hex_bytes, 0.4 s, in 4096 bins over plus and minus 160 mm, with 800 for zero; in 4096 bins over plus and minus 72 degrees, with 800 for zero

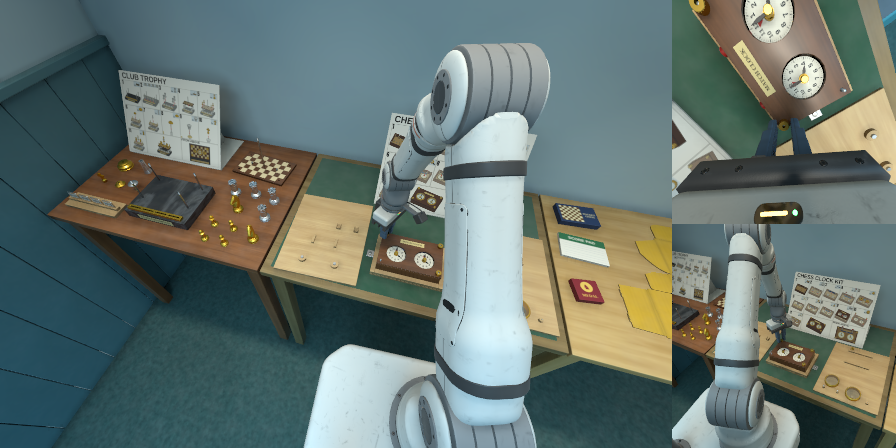R 151 697 512, 0 100 0, -68 0 -73, 19. Base. Camera 764, 0 79 61, 100 0 0

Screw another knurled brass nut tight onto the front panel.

8078077F78017FF2ABD48800800800
